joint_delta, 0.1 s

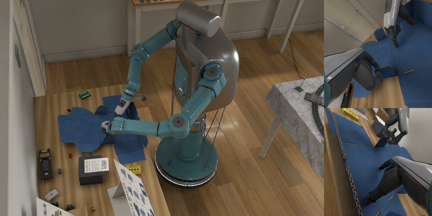R joints 59 11 -78 87 27 -62 43, 495 62 13, 3 0 -100, 82 58 2, 71, tips 15 -13 123, 16 102 125, 6 43 74. L joints 72 40 -74 69 99 -50 -53, 598 203 61, 12 0 -99, -37 93 -4, 0, tips 15 -37 107, 19 -52 108, 6 -45 63. Torso joints 300. Base. Camera 743 1349 1453, -25 -66 -71, -96 29 7

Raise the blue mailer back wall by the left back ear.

R485500492484482519507485t506524505i502488503m500500500 L492537492579476513554501t505484490i503514490m500500500 T499 B500500500
